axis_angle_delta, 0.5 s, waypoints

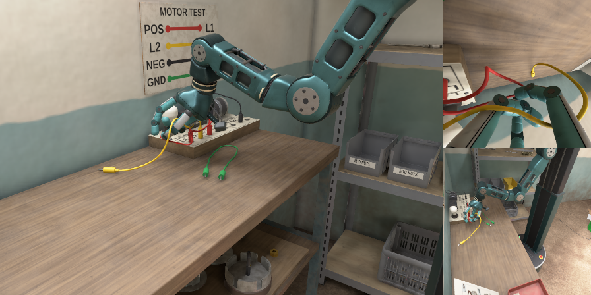R 580 -110 75, 62 29 -73, 38 70 60, 20, tips 0 29 107, 3 2 140, -19 11 153. Base. Camera 204 674 359, 26 -90 -34, -96 -28 1

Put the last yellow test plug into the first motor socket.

position: -0.1 -0.2 0.0; rotation: -0.90 -0.25 0.35 0.4; gripper: 2.6; thumb: 0.0 0.0 -0.2; index: 0.9 0.6 1.0; middle: 0.0 0.0 0.0
base: 0.0 0.0 0.0
